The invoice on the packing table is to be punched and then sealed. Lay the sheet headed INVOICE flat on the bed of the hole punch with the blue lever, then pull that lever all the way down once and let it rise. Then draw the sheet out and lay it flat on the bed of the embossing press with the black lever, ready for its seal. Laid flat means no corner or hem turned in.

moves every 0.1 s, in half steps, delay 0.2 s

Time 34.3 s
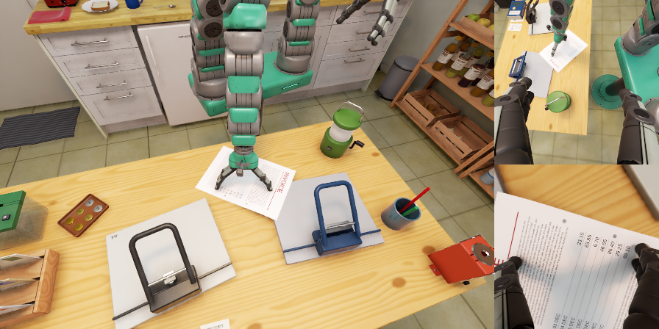C554 R504666350501594467401505509126t500412637i512588638m488588638e503542400 L580568420448581475469509595126t500575645i512426647m488426647e611509501

R445484477504530508500t500499499e518502498
R441506476502532508500
R460522483502524506500
R484526492500510504500
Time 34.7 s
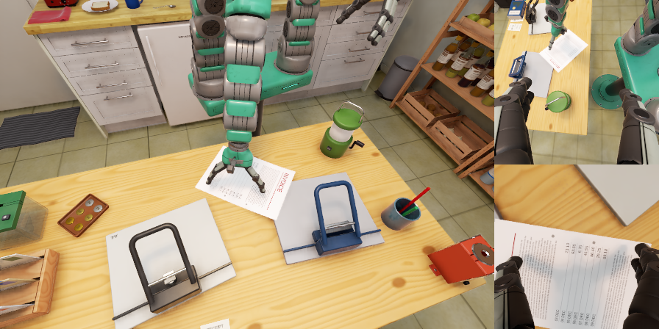C554 R493661345490595470405499530126t500412637i512588638m488588638e507542400 L580568420448582475469509595126t500575645i512426647m488426647e611509501

R496518498
hold
hold
hold
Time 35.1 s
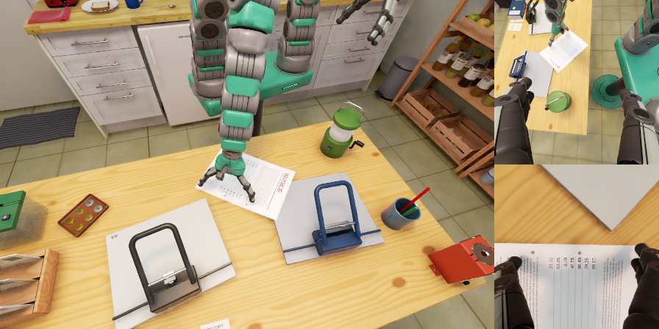C554 R491664344487595470406498535126t500411636i512588638m488588638e508545398 L580568420448582475469509595126t500575645i512426647m488426647e611509501

R498514500500502500500
R494526502
R496524502
R498516500
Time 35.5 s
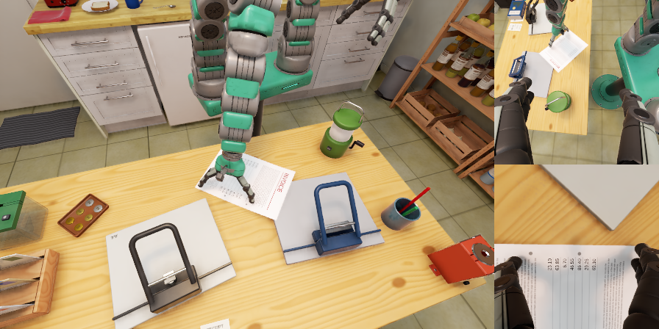C554 R490667345486595470407498535126t500411636i512588638m488588638e508547396 L580568420448582475469509595126t500575645i512426647m488426647e611509501

R500508500
R498506500
R488506504t500500501
R474506511500502500500t500499499i500497501
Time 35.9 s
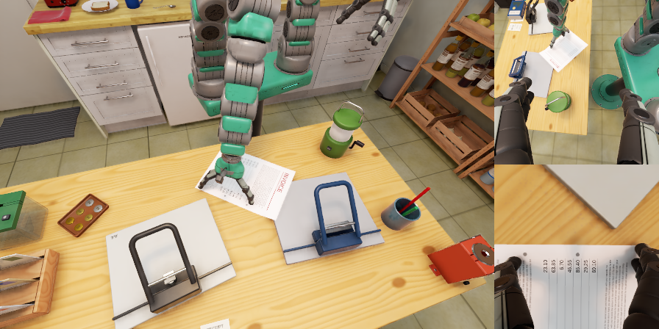C554 R490669345487595470407498535126t500411636i512588638m488588638e508548395 L580568420448582475469509595126t500575645i512426647m488426647e611509501

R458506515500506500500i500497502
R446506519t500501500i500497502
R450506513500502500500t500500501
R462504503
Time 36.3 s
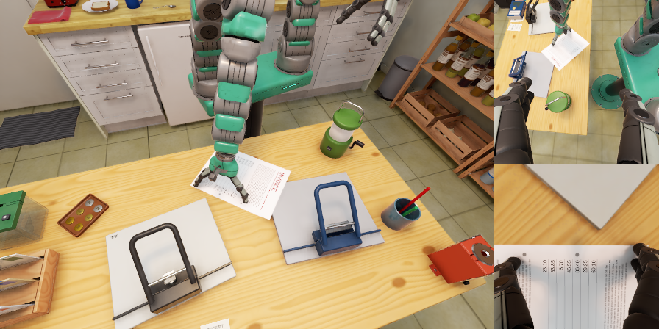C554 R482669347485594471407497538126t500410635i512586639m488588638e502547395 L580568420448581475469509595126t500575645i512426647m488426647e612509501

R478504499
Rt500502501i500499501m500499501
hold
hold
